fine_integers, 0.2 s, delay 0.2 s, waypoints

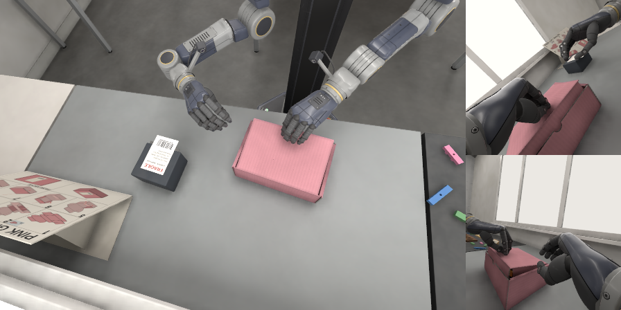R 410 -200 138, 24 78 -57, 70 27 66, 17, tips 18 41 118, 21 73 126, 4 73 125, -13 73 121, -27 75 109. L 410 -28 113, 41 -31 -86, -68 51 -52, 0, tips 13 -48 121, 22 -49 125, 3 -50 126, -13 -47 122, -27 -49 109. Base. Camera 713 -28 682, -34 -21 -92, -28 95 -11
40980,-20010,13839,-11827,-23780,-13650,1685,1792,4077,11837,2092,7258,12590,386,7266,12546,-1253,7310,12127,-2709,7470,10898,40992,-2824,11283,-12589,25206,-7036,0,1255,-4794,12135,2169,-4924,12506,296,-5045,12603,-1253,-4697,12166,-2713,-4874,10923,0,0,0

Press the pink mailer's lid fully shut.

40916,-21590,14339,-13857,-23416,-10528,1624,1756,3935,11807,2176,7231,12502,455,7292,12540,-1226,7326,12117,-2714,7474,10895,40830,-3704,9483,-12864,25010,-7001,42,1556,-4782,12164,2075,-4580,12352,392,-4569,12381,-1252,-4770,12180,-2713,-5074,10922,2,6,-1
